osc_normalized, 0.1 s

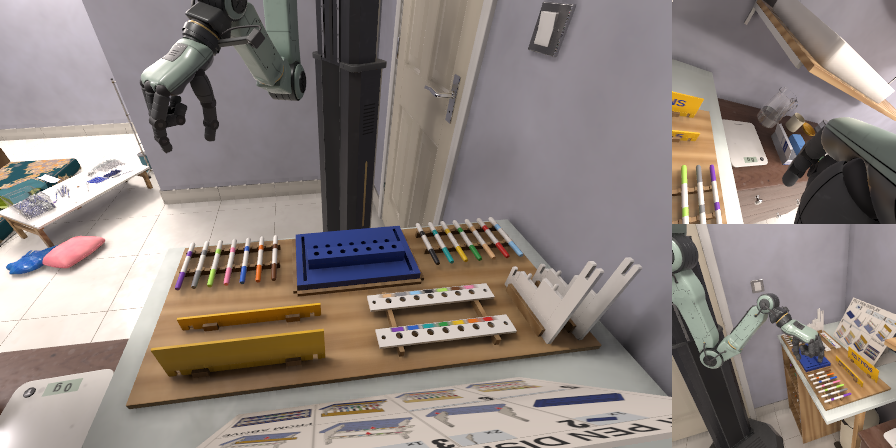R 410 278 251, 12 0 -99, 91 39 11, 47, tips 20 10 149, 20 99 150, 8 53 90, -13 48 80. Base. Camera 453 913 489, -39 -68 -62, -86 51 -1

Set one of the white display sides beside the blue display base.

[-0.073, 0.085, -0.016, -0.005, -0.034, 0.108, 0.43, 0.000, 0.018, 0.000, 0.000, -0.021, -0.001, 0.000, 0.000, 0.000, 0.000, 0.000, 0.000, 0.000, 0.000, 0.000]
